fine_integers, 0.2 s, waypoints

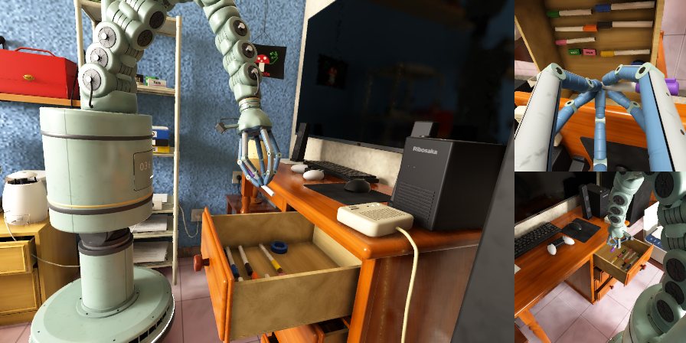R 521 -136 223, 26 -27 -93, 64 77 -4, 6, tips 0 -6 188, 14 -4 191, 9 13 191, -3 4 187, -8 -3 188. Camera 509 -774 383, -1 98 -20, 100 3 8
52103,-13568,22311,9327,26228,-2393,552,0,-635,18798,1375,-447,19056,928,1278,19051,-279,384,18744,-805,-262,18800

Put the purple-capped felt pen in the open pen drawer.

53253,-18558,15311,10976,25769,-2686,1010,0,-1235,18998,975,-347,18956,728,978,18951,-579,784,18944,-1105,-362,19000
